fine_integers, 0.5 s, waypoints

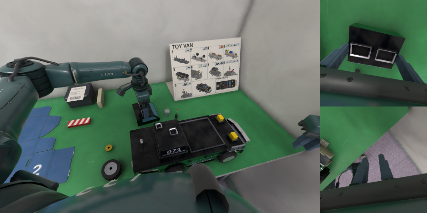R 433 -381 114, 1 -1 -100, 0 -100 1, 23. L 500 216 63, 0 0 -100, 82 58 0, 105. Base. Head 16 46. Camera 107 22 512, 67 19 -72, 27 -96 0
43340,-38085,11405,31342,5,167,2337,50040,21649,6337,14416,27880,3,10500,0,0,0,2721,7983

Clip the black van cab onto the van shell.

43355,-38083,11427,31343,3,167,2337,50031,21702,6004,14423,27875,8,6494,4,-8,-2,2699,7983
